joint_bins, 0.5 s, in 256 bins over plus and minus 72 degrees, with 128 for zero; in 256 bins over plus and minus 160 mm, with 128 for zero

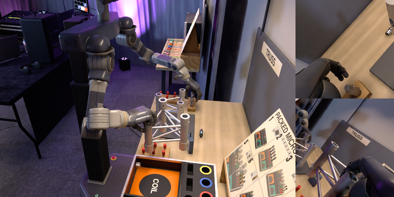R joints 89 39 -25 92 98 -113 -58, 339 -419 295, 35 36 -86, 61 61 51, 30, tips 15 22 124, 24 68 125, 5 66 125, -10 43 56, -22 42 51. L joints 66 51 -96 98 36 -56 24, 504 204 88, 0 0 -100, -97 25 0, 49, tips 15 -14 124, 24 -79 126, 7 -79 125, -9 -40 66, -21 -39 59. Torso joints 608. Base. Camera 500 -1184 861, -18 85 -49, 98 20 -2

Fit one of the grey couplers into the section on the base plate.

128 128 128 128 128 128 128 41 128 128 128 128 128 128 128 128 128 128 128 128 128 128 128 129 125 126 124 125 132 127 88 128 123 128 128 134 128 128 134 128 128 128 128 128 128 128 128 128 128 128
